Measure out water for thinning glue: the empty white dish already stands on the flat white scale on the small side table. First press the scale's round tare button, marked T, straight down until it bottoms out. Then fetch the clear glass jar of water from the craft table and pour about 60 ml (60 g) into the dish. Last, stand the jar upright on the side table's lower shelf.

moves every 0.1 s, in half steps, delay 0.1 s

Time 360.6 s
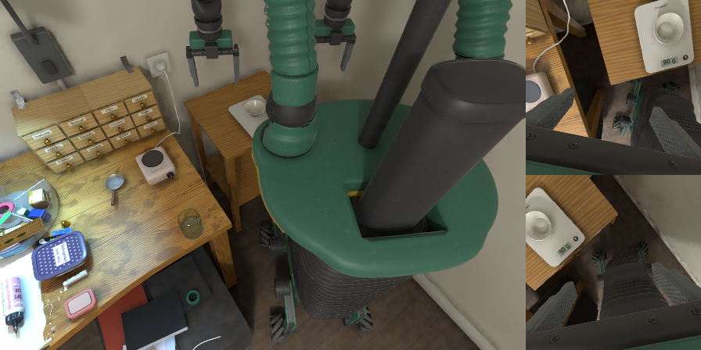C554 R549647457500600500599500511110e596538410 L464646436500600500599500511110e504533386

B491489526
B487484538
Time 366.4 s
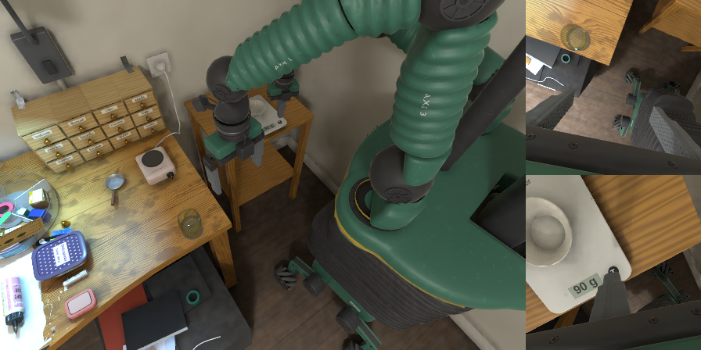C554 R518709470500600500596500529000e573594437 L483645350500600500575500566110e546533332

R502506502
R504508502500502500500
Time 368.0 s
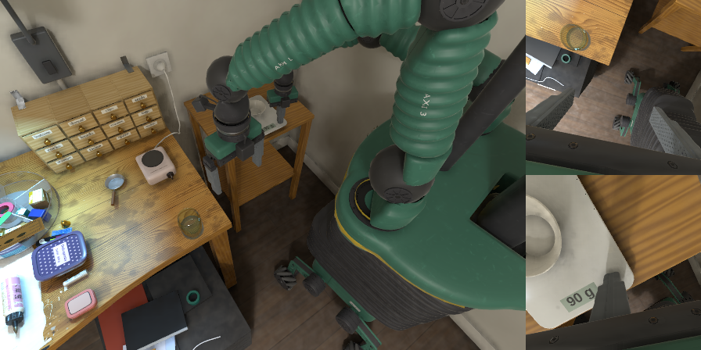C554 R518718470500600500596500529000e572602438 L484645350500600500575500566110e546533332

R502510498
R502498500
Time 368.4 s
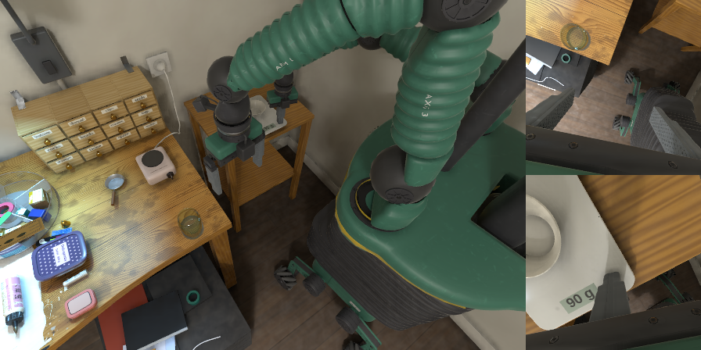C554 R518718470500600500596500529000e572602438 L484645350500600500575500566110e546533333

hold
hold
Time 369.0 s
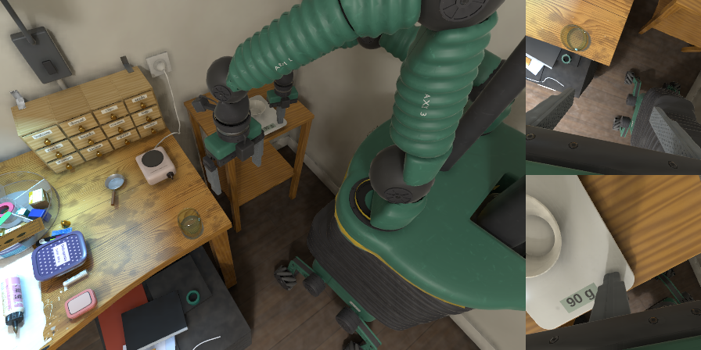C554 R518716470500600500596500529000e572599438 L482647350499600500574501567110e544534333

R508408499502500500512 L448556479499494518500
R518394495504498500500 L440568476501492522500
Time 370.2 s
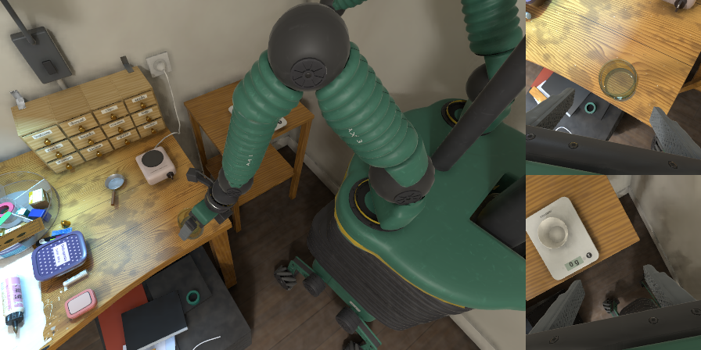C554 R542659465494598518595500531087e599545417 L455687339456590508560522577110e509551328

R555414490510500501509 L500534504522494525500
R541434491508500501500 L506526506522492525500
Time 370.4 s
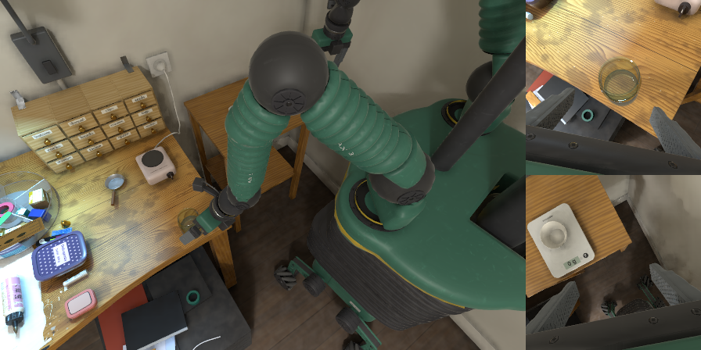C554 R548649463492597522595500532104e607539412 L455692339449585512556522580110e504557323

R528456496 L511518507524492522500
R514478499502500500500 L515512509523492520500
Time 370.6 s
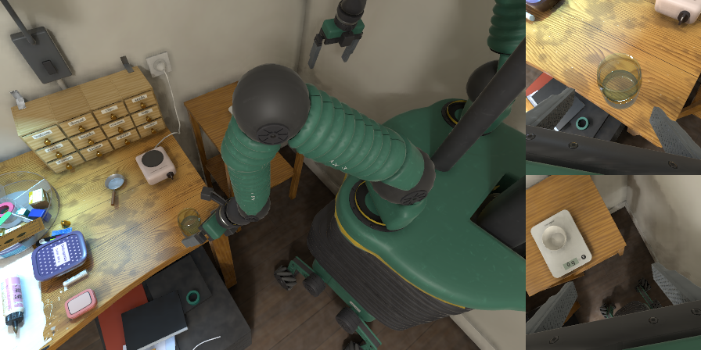C554 R553641462491596525595501532110e615535406 L455696340440578518551520584110e497567315

L515506509526490522500
L519498507526488522500
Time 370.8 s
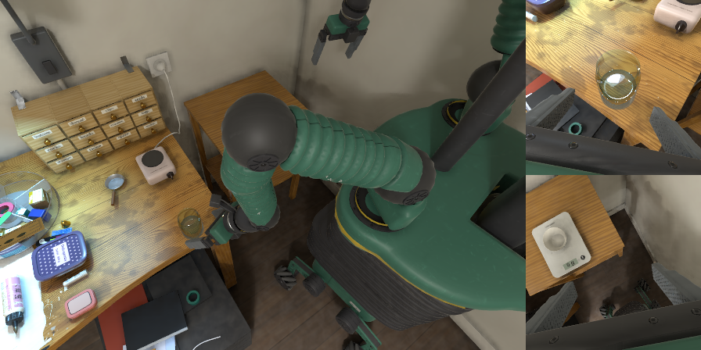C554 R554640462491596526595500532110e616535405 L457697341434571523547516587110e494574310

L520492505527486520500
L522486502525486520500
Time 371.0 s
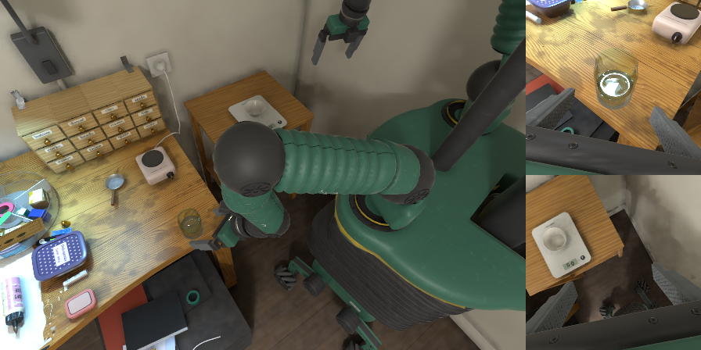C554 R554640462491596526595500532110e616535406 L458697341427564526541511590110e492581305

L522482501523486518500
L516484499517490515500
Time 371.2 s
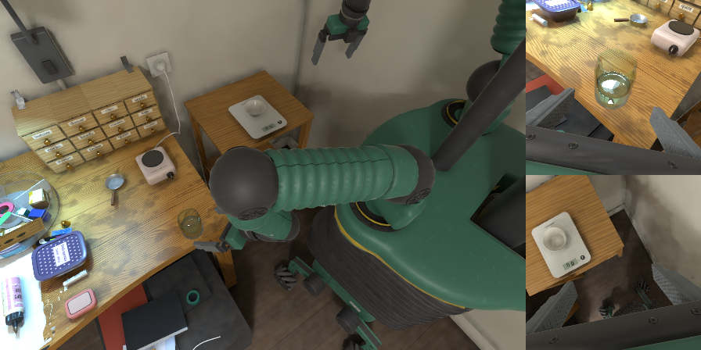C554 R554640462491596526595500532110e616535406 L461696342422556527536505593110e491587301

L512488499511494509500
L508492499
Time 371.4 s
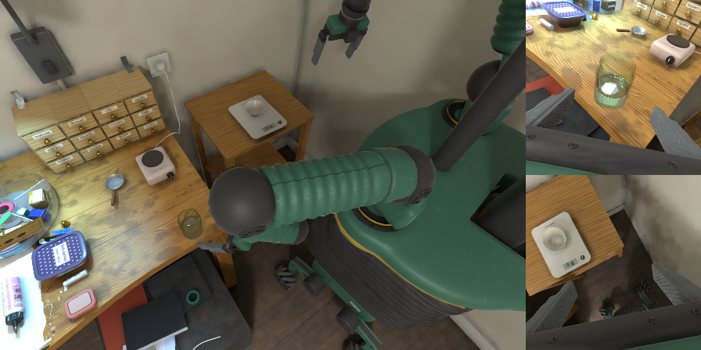C554 R554640462491596526595500532110e616535406 L462695341419551527532501595110e491590299

L504494500502498502500
hold
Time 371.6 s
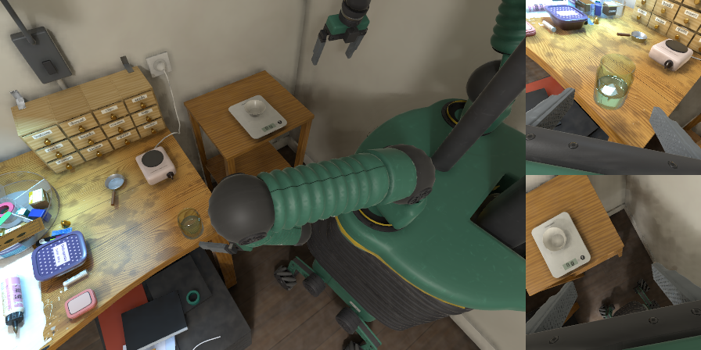C554 R554640462491596526595500532110e616535406 L462694341418550527532500595110e491591299

hold
hold
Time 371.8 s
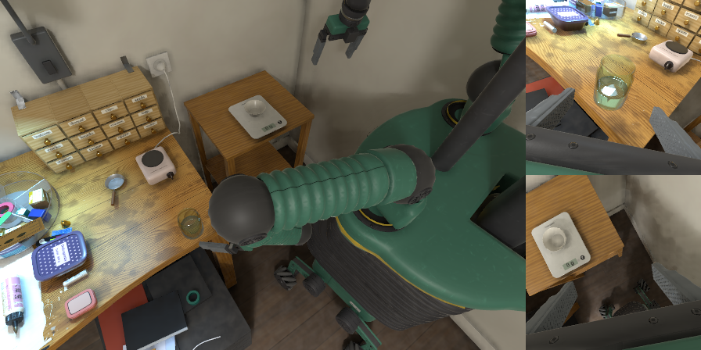C554 R554640462491596526595500532110e616535406 L462694341418550527531500595110e491591299

hold
hold
L504494500
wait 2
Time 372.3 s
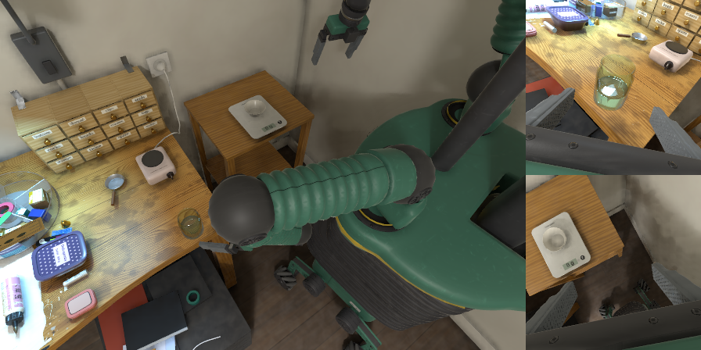C554 R554640462491596526595500532110e616535406 L462694341418550527531500595110e491591299

hold
L494504500
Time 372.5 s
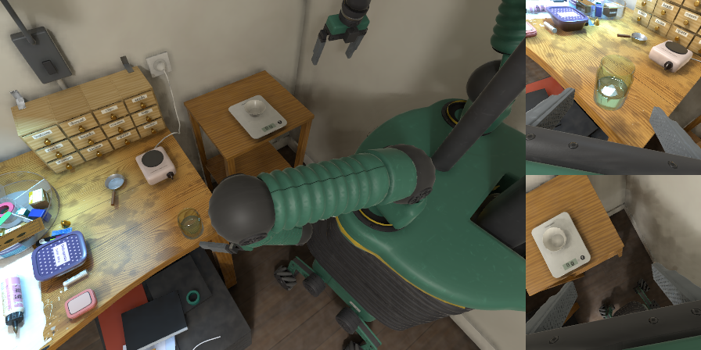C554 R554640462491596526595500532110e616535406 L462694341418550527531500595110e491591299

L484512503
L468522508
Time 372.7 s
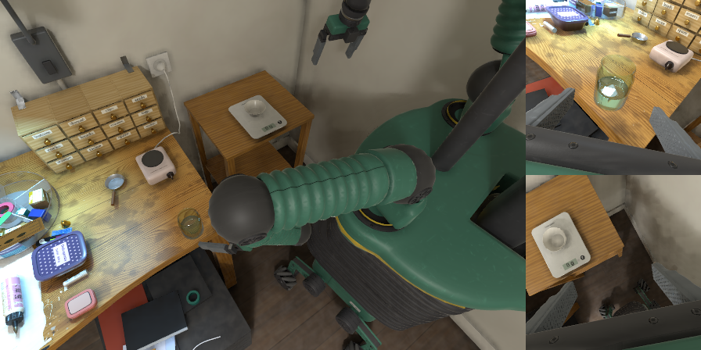C554 R554640462491596526595500532110e616535406 L461696342418550527531500595110e491592299

L455528511500502500500e494518504
L447528514
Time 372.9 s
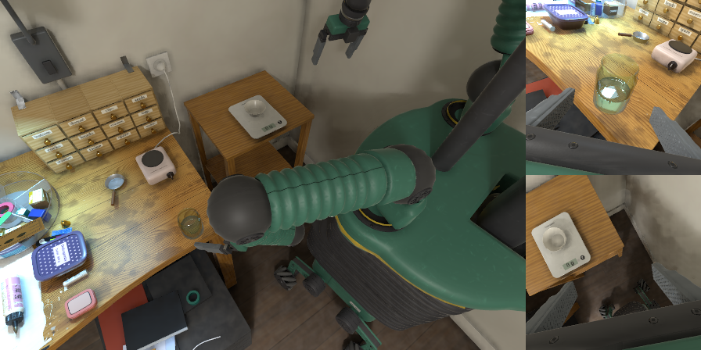C554 R554640462491596526595500532110e616535406 L456699343418550527532500595110e490594300

L443520516
L447512518
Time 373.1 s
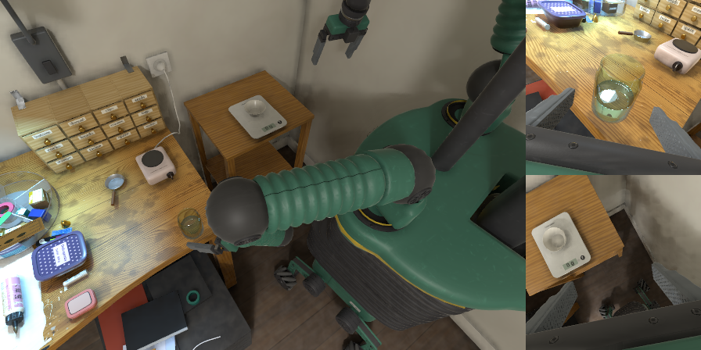C554 R554640462491596526595500532110e616535406 L449702345418550528532500595110e489595302

L455506517
L467502512
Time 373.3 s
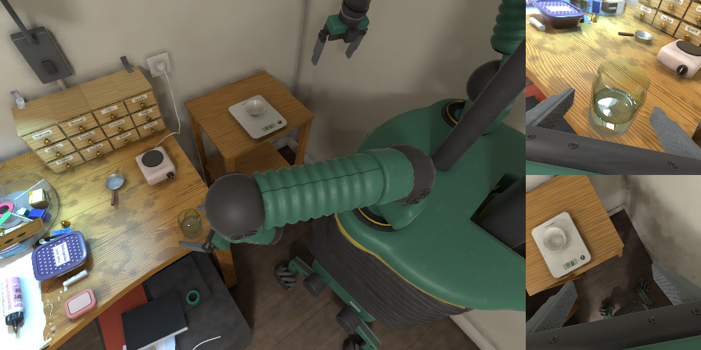C554 R554640462491596526595500532110e616535406 L444703346418550528532500595110e488595304

L480498507
L492496503
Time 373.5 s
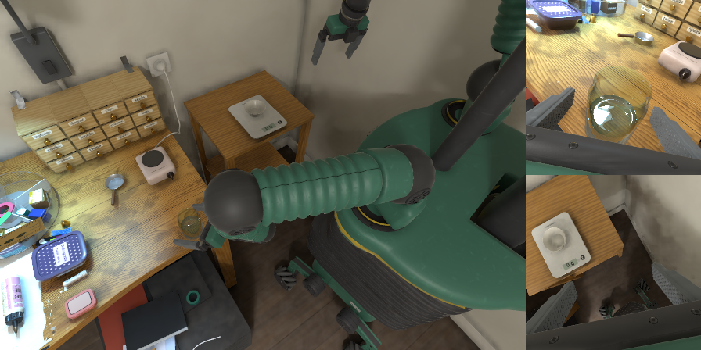C554 R554640462491596526595500532110e616535406 L441703347418550528532500595110e488595305

hold
hold
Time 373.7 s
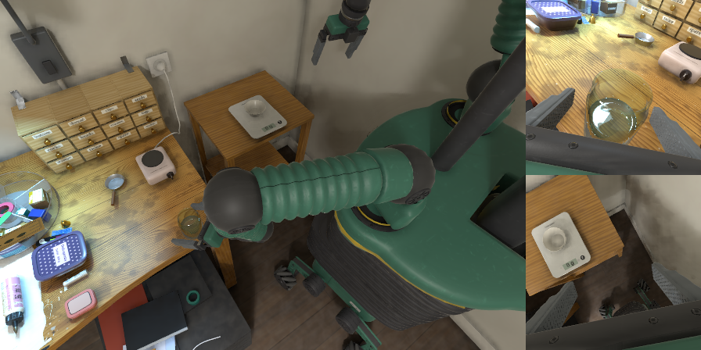C554 R554640462491596526595500532110e616535406 L441703347418550528532500595110e488595305

L504498500500500500460
L504498500500500500460
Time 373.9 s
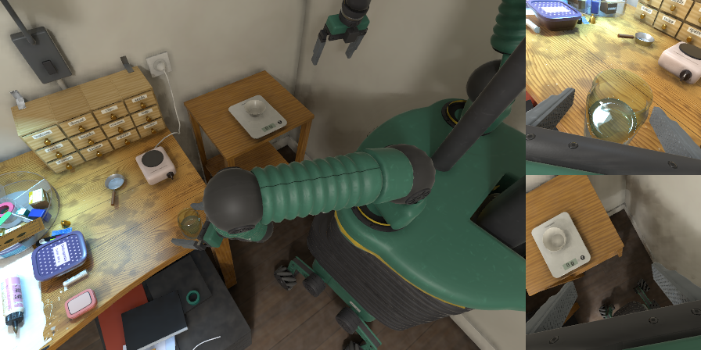C554 R554640462491596526595500532110e616535406 L441703347418550528532500595102e488595305

L502496500500500500460
L502496500500500502460
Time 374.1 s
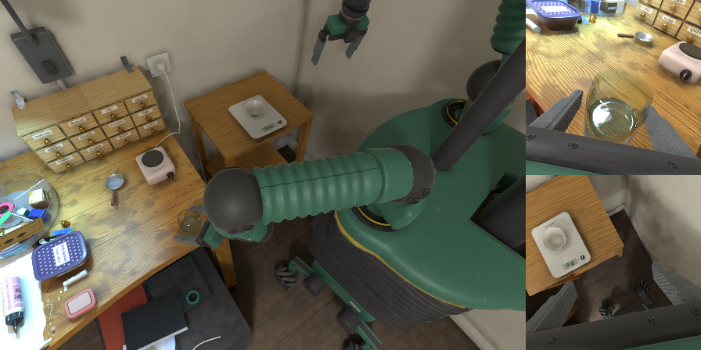C554 R554640462491596526595500532110e616535406 L441703347418550528532500595073e488595305

L502496500500500502460
L504496500500500500490
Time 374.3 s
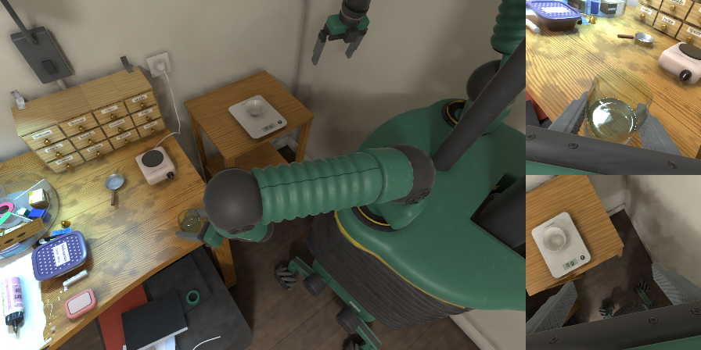C554 R554640462491596526595500532110e616535406 L441703347418550528532500595064e488595305

L504498500500500500490
L502496500500500500490
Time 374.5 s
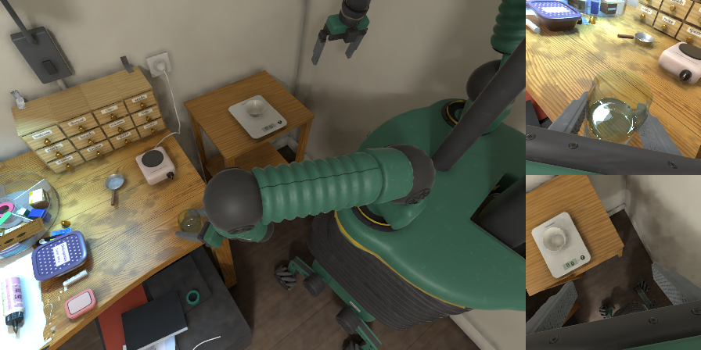C554 R554640462491596526595500532110e616535406 L441703347418550528532500595064e488595305

hold
hold
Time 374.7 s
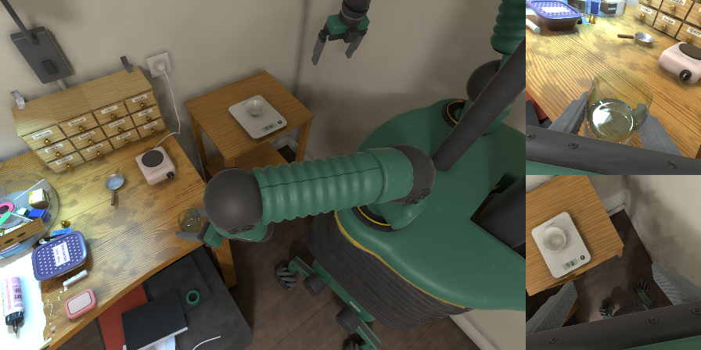C554 R554640462491596526595500532110e616535406 L441703347418550528532500595064e488595305

hold
hold
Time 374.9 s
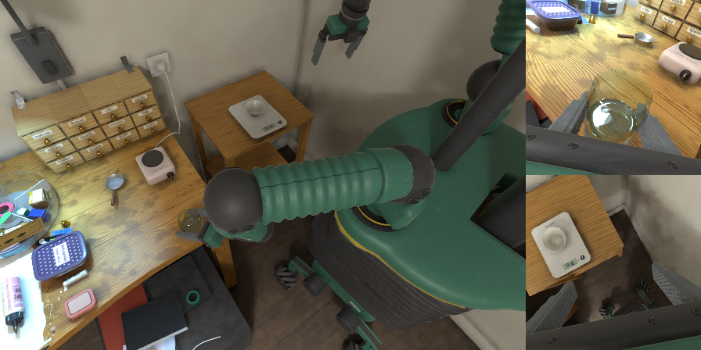C554 R554640462491596526595500532110e616535406 L441703347418550528532500595064e488595305

L502486500
L504474500
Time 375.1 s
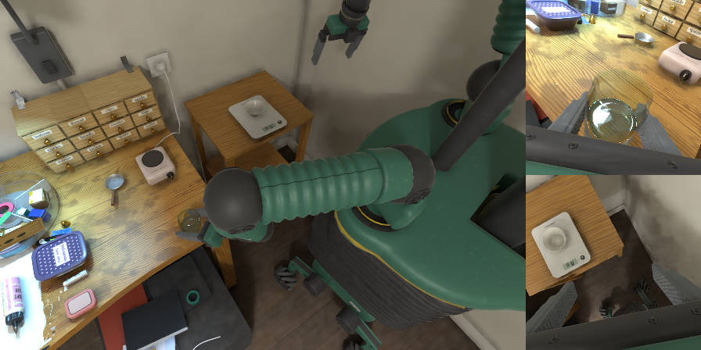C554 R554640462491596526595500532110e616535406 L441703347418550528532500595064e488594305

L504450500
L504430506
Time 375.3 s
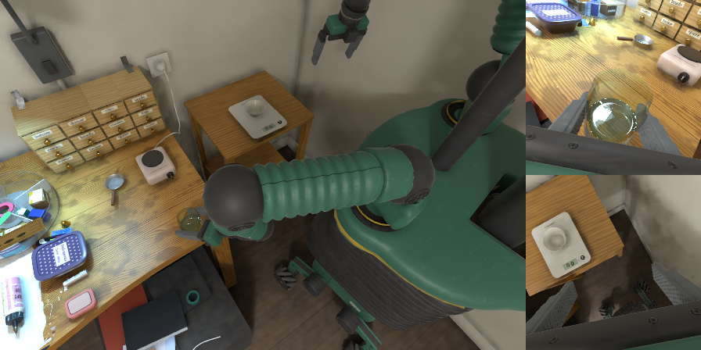C554 R554640462491596526595500532110e616535406 L441699347418550528532500595064e489590305

L510424529500506502500
L516432559500514502500e517442519
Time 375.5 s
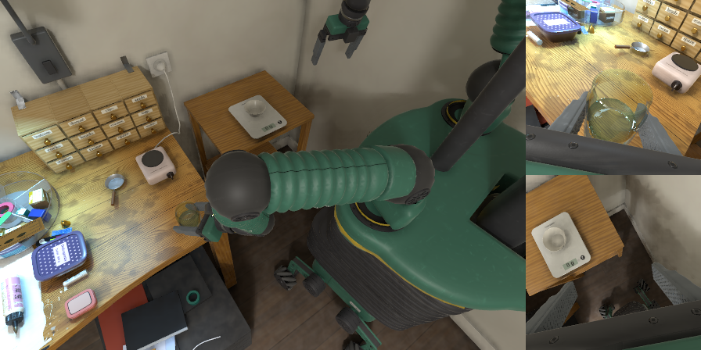C554 R554640462491596526595500532110e616535406 L442691350418550529533500594064e491582307

L524454587500520500500e508466528
L529474604500522500500
